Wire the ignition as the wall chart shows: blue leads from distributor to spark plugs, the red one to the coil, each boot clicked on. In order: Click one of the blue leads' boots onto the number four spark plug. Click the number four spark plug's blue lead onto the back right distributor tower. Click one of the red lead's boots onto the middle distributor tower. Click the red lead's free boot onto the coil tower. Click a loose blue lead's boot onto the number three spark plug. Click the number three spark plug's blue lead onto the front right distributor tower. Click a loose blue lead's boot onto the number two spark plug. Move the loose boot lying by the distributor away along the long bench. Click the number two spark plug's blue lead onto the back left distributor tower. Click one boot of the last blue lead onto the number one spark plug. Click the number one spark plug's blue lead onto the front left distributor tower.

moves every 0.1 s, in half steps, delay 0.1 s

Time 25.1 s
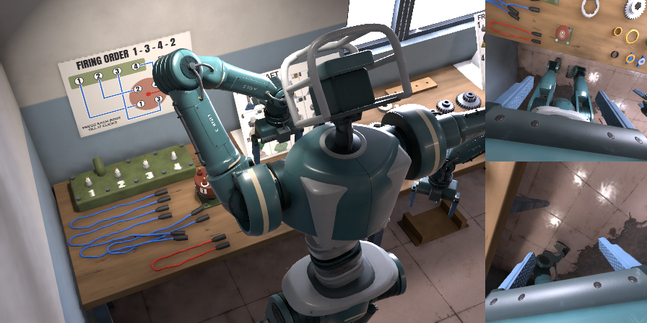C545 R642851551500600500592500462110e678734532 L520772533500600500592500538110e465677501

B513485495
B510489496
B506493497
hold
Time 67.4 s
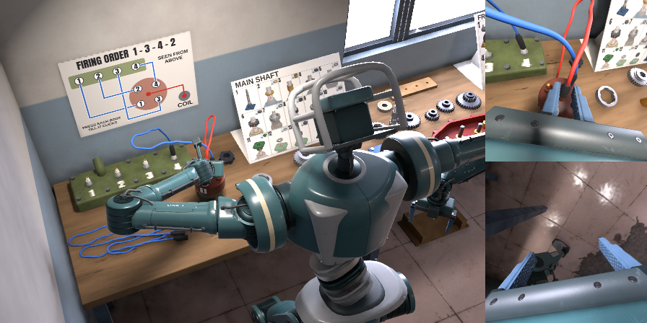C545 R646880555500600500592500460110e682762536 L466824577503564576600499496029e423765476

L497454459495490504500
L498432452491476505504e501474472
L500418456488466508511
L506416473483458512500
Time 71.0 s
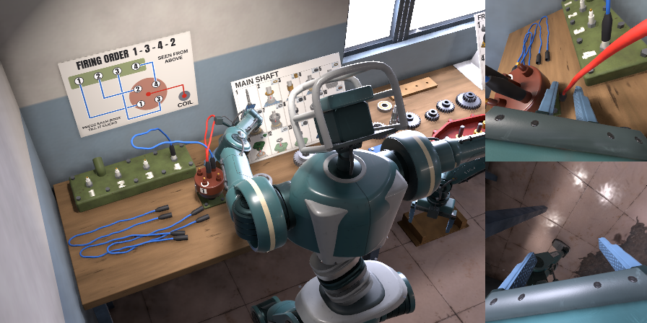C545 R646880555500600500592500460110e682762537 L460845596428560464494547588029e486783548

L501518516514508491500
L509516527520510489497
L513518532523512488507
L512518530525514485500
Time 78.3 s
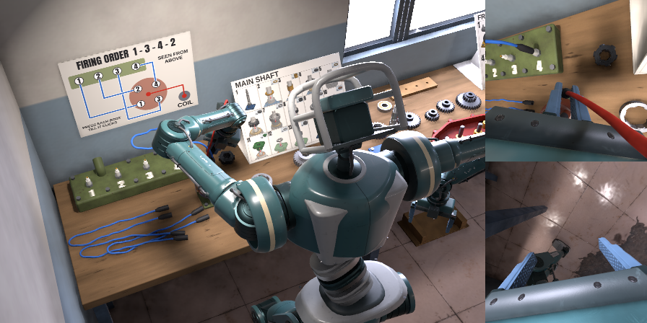C545 R646880556500600500592500460110e682762537 L468827598464590525593536501016e448753529

L521404468505544477500
L528418450507546477500
L536436433507546477500
L544460417507546477500
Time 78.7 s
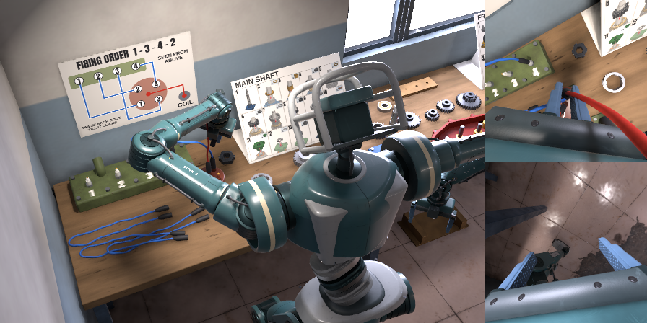C545 R646880556500600500592500460110e682762537 L474806587495592539592519467016e433746505

L549478407507548477500
L551492402505548477500e467530403
L554498399504548475500e474536405
L558508402506546475500e483538413
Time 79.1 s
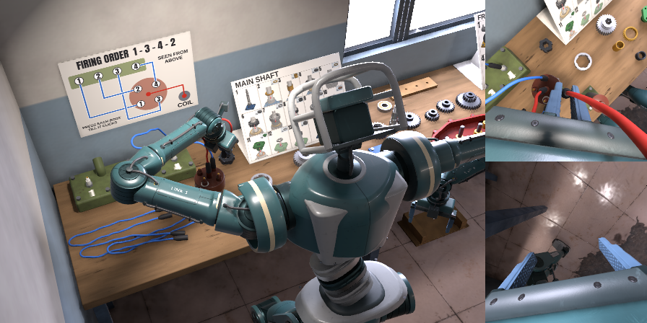C545 R646880556500600500592500460110e682762537 L485803566525588540577507437016e425753484

L558518409507546477500
L558534429506546479500
L556548453506542479500
L540546476503530484500
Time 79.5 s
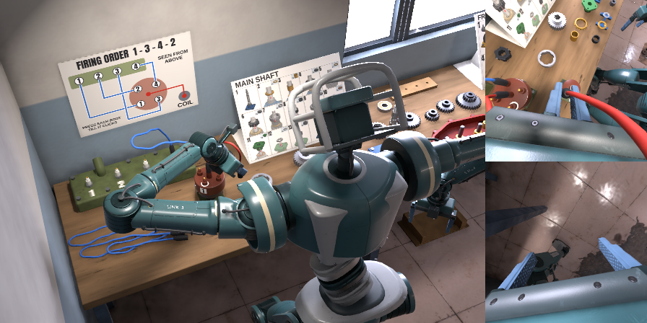C545 R646880555500600500592500460110e682762537 L497810551552580531552500415016e423761474

L525532492503518490500
L511518501
L503506501500502500500
L500500500
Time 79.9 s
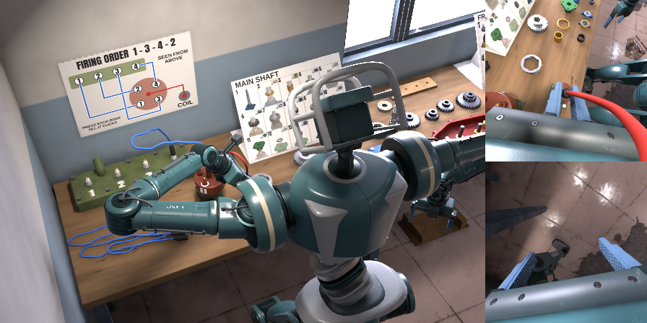C545 R646880556500600500592500460110e682762537 L500814550558577528545499411016e423763475

hold
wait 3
L503504501498500501500
L505508502497502503500
L510514503496502508500
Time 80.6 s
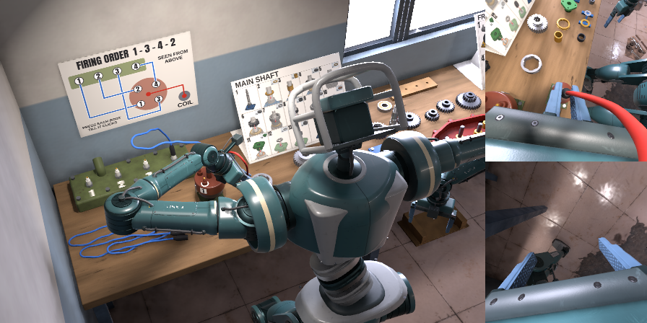C545 R646880555500600500592500460110e682762537 L500814550557577528545499411016e423762476

L511518502495500510500
L509520501496500508500
L506520500497500503500
L503520501
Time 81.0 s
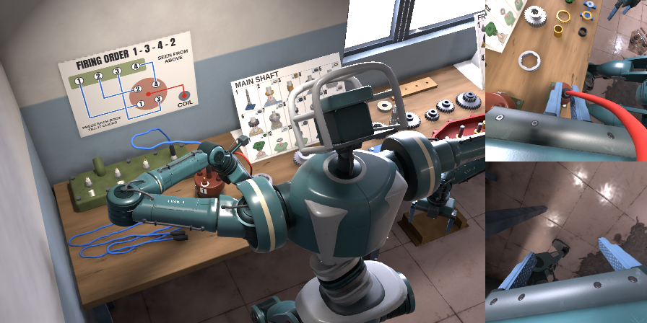C545 R646880556500600500592500460110e682762537 L502819550553581525545499410016e424762482

L500518500498500501500
L500512500
L500506500
L500504500
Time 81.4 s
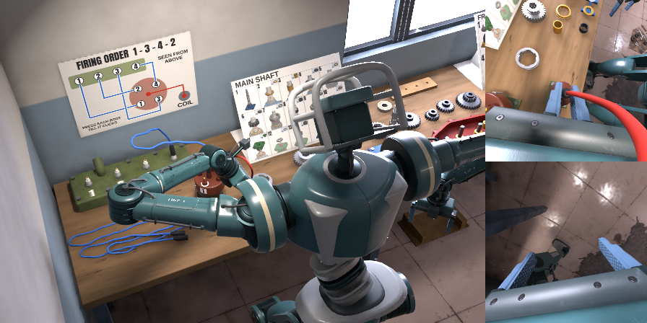C545 R646880556500600500592500460110e682762537 L503822551552582524545498411016e424763483

hold
hold
L501512497
L501520497
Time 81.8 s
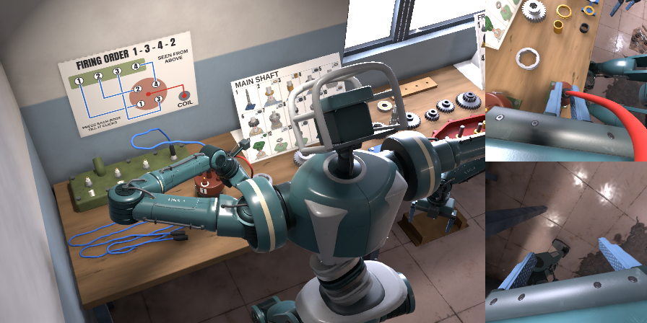C545 R646880556500600500592500460110e682762537 L503822551552582525545499411016e424763483

L501522497
L501524497
L499522498
L499518498
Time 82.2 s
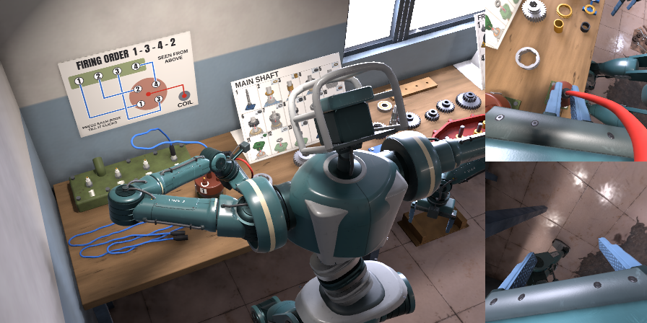C545 R646880555500600500592500460110e682762537 L503824551552581525545499411016e424764483

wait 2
L501510497
L501502497e503494508
L501498497e503488508
L499496498e501494502
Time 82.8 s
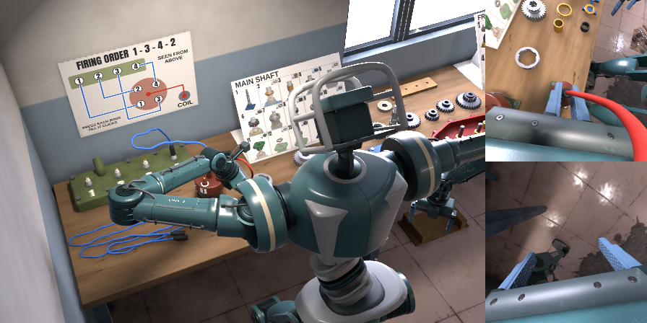C545 R646880556500600500592500460110e682762537 L503824551552582525545498411016e424763484

hold
hold
L499498498
L499500498500500500514
L497500497500500500506
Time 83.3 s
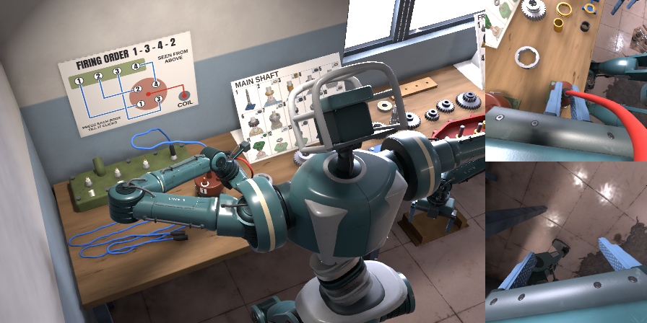C545 R646880556500600500592500460110e682762537 L503824551552582524545498411016e424763484

L491500492500502500510
L481496487
L471494478500504500500
L472492467499510498500
